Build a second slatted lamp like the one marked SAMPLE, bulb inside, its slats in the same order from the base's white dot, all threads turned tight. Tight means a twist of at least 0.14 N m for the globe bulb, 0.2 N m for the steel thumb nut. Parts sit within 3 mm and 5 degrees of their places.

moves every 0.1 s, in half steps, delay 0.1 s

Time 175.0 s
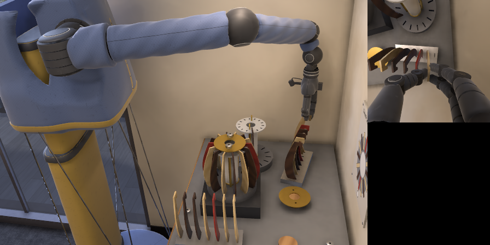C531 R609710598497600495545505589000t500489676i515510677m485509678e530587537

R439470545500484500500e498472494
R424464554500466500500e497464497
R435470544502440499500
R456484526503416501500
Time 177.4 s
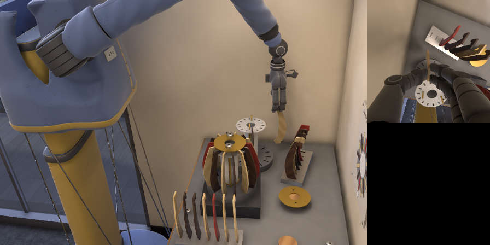C531 R578703608500600495505495400000t500489676i515510677m485509678e517539555

R439508490500482500500e512516445
R445512494e516528450
R465524497e521546459
R485530501e523558469
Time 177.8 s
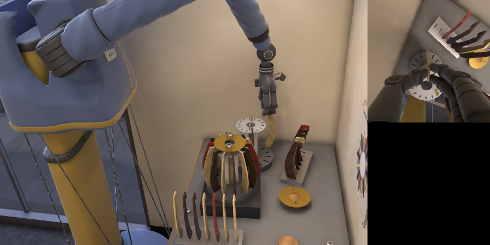C531 R566705606501600496517496402000t500489676i515510677m485509678e520541544

R497520503e516542484
R499506503e507520495
R497498503
hold
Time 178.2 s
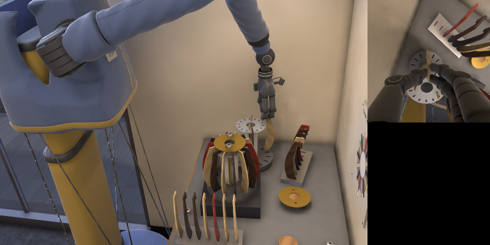C531 R566709606500600495516495401000t500489676i515510677m485509678e523548539

hold
hold
R501498502497496499500e504512499
R501500502e504514501
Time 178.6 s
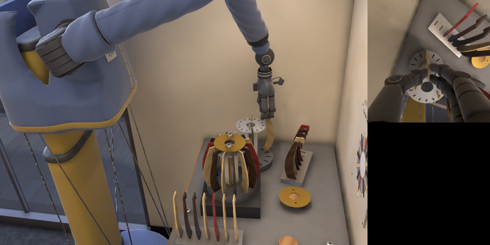C531 R565709606500600495517495402000t500489676i515510677m485509678e523548539

R499500503497498499500e504514501
hold
hold
hold
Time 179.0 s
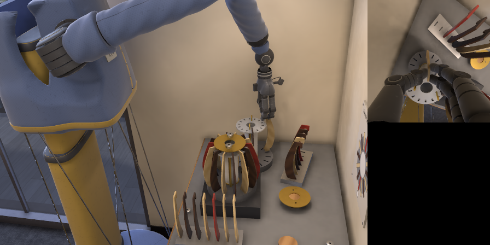C531 R566710606501600494518494402000t500489676i515510677m485509678e523550539

R498498501
R500502500e507522491
R500506500e510530486
R500510500e509530488
R498510501e507528491
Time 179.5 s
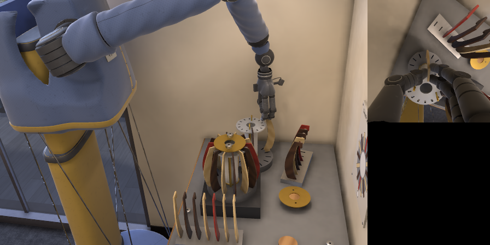C531 R566710606501600494518494402000t500489676i515510677m485509678e524552537

R497506503e507526489
Re508528487
R497504503
R498508501e507530491
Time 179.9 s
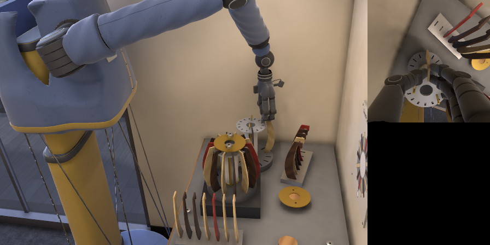C531 R566712606501600494518494402000t500489676i515510677m485509678e525557534

Re506524494
R499500503t500526486m500476488
hold
hold
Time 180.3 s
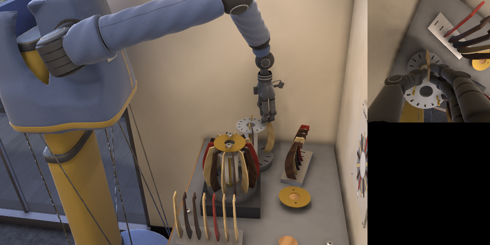C531 R566714606501600494518494402000t500489676i515510677m485509678e526560533

Rt500521489i500482491m500480490
Rt500508496i500493497m500492497
Rt500499500i500501500m500501500
Rt500498500i500502500m500502500
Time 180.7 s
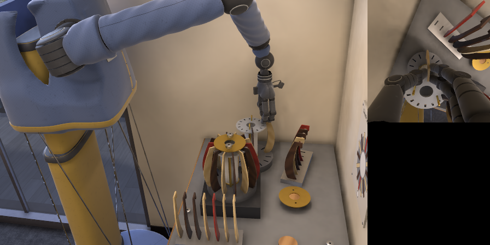C531 R566714606501600494518494402000t500488676i515510677m485509678e526560533

Rt500498500i500503500m500503500
Rt500497500i500503500m500503500
hold
hold
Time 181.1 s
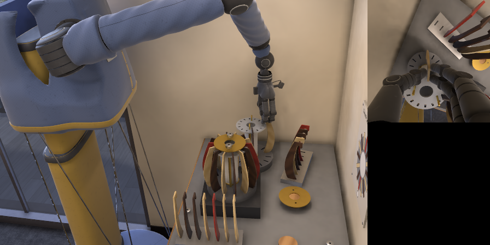C531 R566714606501600494518494402005t500485676i515513678m485512678e526560533

hold
R499496503
R497494503
R497486503
R498480501i500501500m500502500
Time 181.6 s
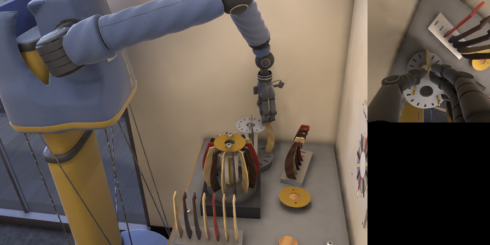C531 R566713606501600494518494402008t500483676i515514678m485514678e526560533

R501466497i500502500
R505456490500504500500t500499500m500502500
R521460459500518500500
R537474423501532502500m500501500
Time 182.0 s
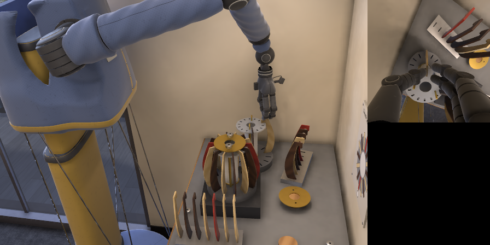C531 R567707605501600494517494402010t500483676i515516678m485515678e525555531

R549486400501540502500
R555494391500544500500
R556498389500546500500
R555500392500544500500
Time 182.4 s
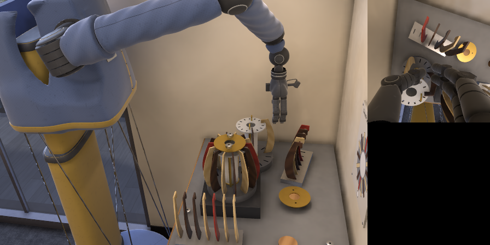C531 R577704585499600494490494401011t500482676i515516678m485516678e524556515

R550504402499542498500e494536434
R545510412499538498500e497554437
R528522441499524498500e501552461
R512530474500510500500e505538490
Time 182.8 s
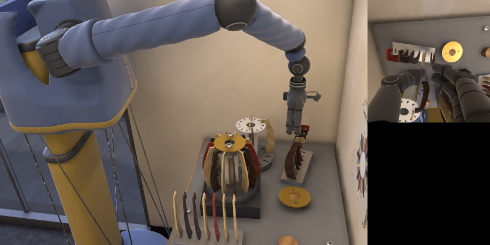C531 R588705563497600496459495409011t500482676i515516678m485516678e522563500

R500522500e506524506
R498504505497500499500e505512507
hold
hold
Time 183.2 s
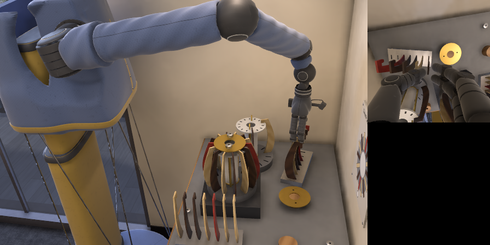C531 R590710559497600496455495411011t500482676i515516678m485516678e522568498

hold
hold
R496514501500502500500
R494532500
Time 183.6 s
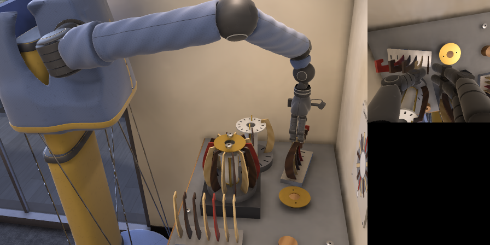C531 R590710559497600495455495411011t500482676i515516678m485516678e522568498

R494536500
R498528501
R497516503
hold
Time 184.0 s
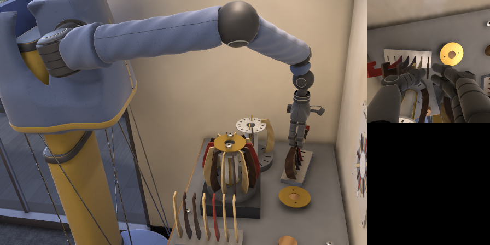C531 R589717559497600496454495411011t500482676i515516678m485516678e523573498

R497496503t500499501
hold
Rt500502501i500496500m500495500
Rt500505500
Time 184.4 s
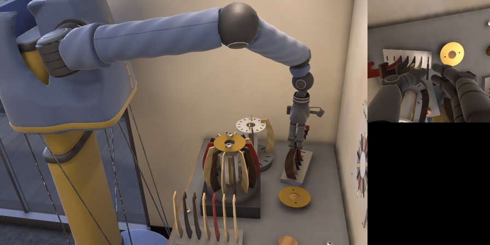C531 R589717559497600496454495411011t500483677i515516678m485516678e523573498

Rt500505500i500496500m500494500
Rt500505500i500495500m500494500
Rt500501500m500499500
Ri500499500m500498499
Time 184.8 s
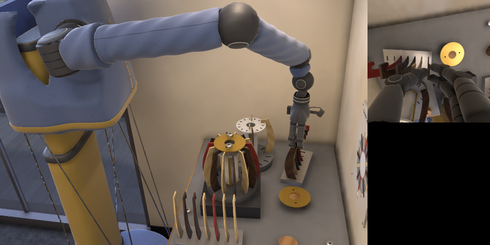C531 R589717559497600496455495411002t500487677i515512678m485511679e523573498

Rt500512494i500493496m500490495
Rt500523488i500485492m500482491
R499496503t500530483i500478489m500476488
R499480504
R500466506
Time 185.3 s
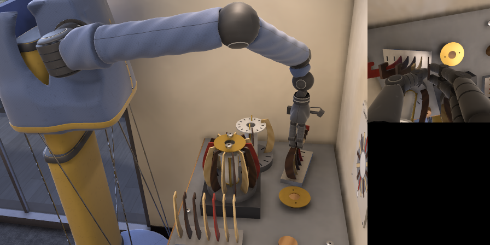C531 R589717559497600496455495411000t500489676i515510677m485510678e523573498

R498462507
R498466505
R499478504
hold
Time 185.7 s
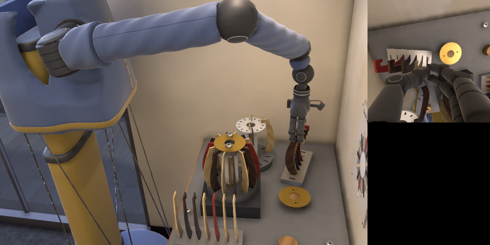C531 R589710560497600496455495411000t500489676i515510677m485510678e523569498

hold
hold
R499474503
R498446501
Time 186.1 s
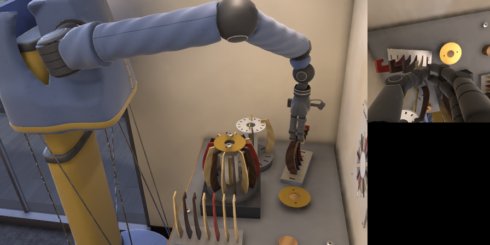C531 R589710560497600496455495411000t500489676i515510677m485510678e522569498

R498414501
R496394501
R497380503e482430504
R497374503499500503500
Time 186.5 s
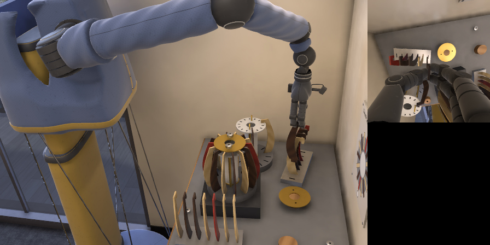C531 R589691560498600496454495411000t500489676i515510677m485510678e519558495

R498372505
R498372505499502503500
R498370507501506502500
R496380518501514502500
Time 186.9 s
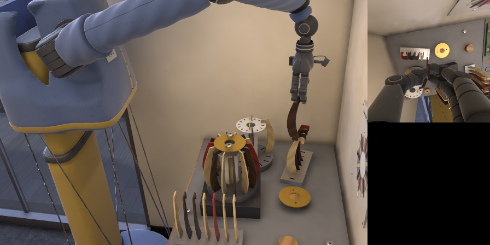C531 R589664560497600496454495412000t500489676i515510677m485510678e514542495

R491422548499540503500e500474536
R486474581499568503500
R485530596499582503500
R487568596499582503500
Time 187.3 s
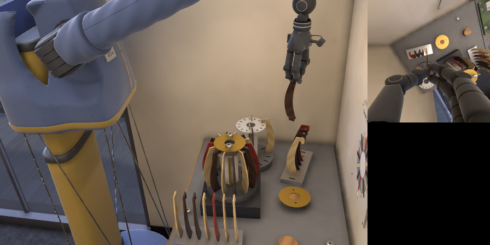C531 R588651571495600497425495434000t500489676i515510677m485510678e513536500

R486586592500580500500
R485586590500580500500
R481584590500580500500
R481584591500578500500e531590544
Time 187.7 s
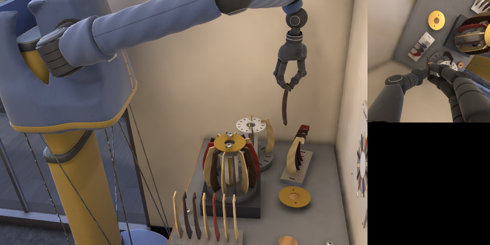C531 R585670591493600500401493488000t500489676i515510677m485510678e521553508

R483586591501578497500e527590546
R485586590501578497500e524588549
R485586588500578500500e515552560
R482582583500574500500e511532566
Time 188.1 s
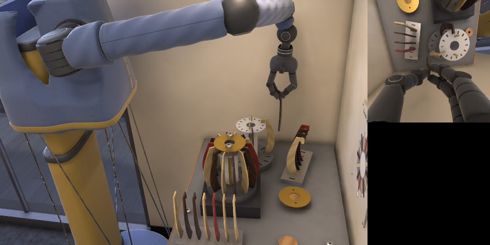C531 R582689610495600504411493545000t500489676i515510677m485510678e527572518

R479572567499564498500e508544542
R475560545501550497500e508558523
R474544516501528497500e504546494
R472528493e501526478
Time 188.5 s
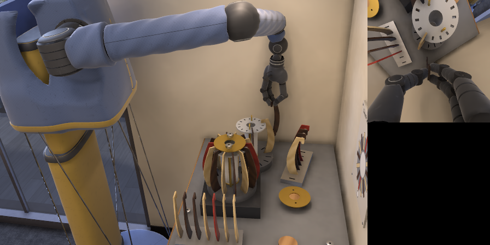C531 R578704623496600505438494578000t500489676i515510677m485510678e529580529

R481510490502502499500
R490502497
hold
hold
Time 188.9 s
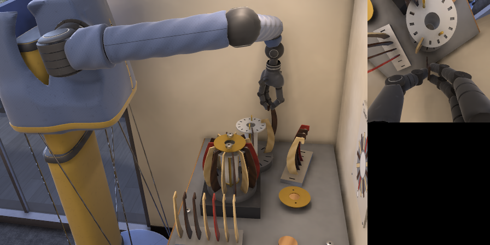C531 R575706621497600506440494579000t500489676i515510677m485510678e529583526

R487498494
R473500484
R464500477
R461500473
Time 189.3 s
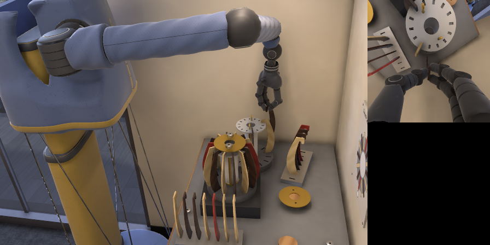C531 R571707619497600506439494579000t500489676i515510677m485510678e529583523

R459502474
R462506475
R474512486
R487516494
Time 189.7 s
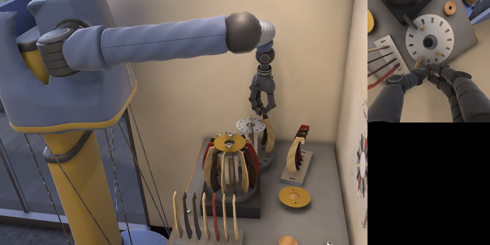C531 R563708613497600506439494579000t500489676i515510677m485510678e528584514

hold
R499502503
hold
hold
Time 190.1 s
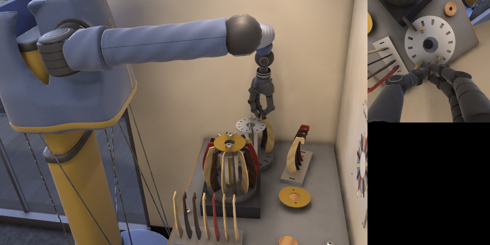C531 R563710612497600506439493579000t500489676i515510677m485510678e528585513

hold
R498502501
R498506501
R498508501
R499508503
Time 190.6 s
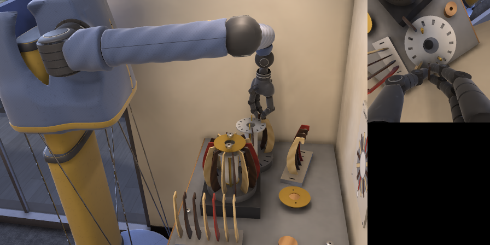C531 R563711612497600506439493579000t500489676i515510677m485510678e528586513

R499508503
R497504503
R498502505
R498502505
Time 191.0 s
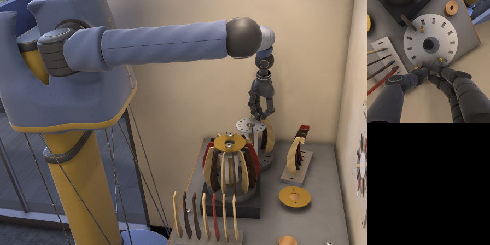C531 R563713612497600506439493579000t500489676i515510677m485510678e528587513

R497502503
Re500498506
hold
hold
